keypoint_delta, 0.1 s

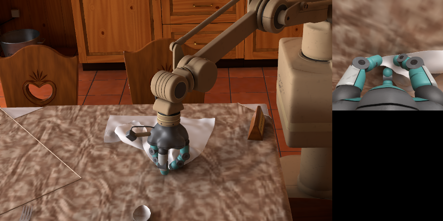R -39 814 1224, -8 99 -10, 25 12 96, 26, tips 0 -24 120, 21 12 118, -19 11 117. Camera 1603, -2 47 88, 100 5 0

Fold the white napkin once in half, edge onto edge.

R500509498507503522494497472t500518488i481489484m516490486
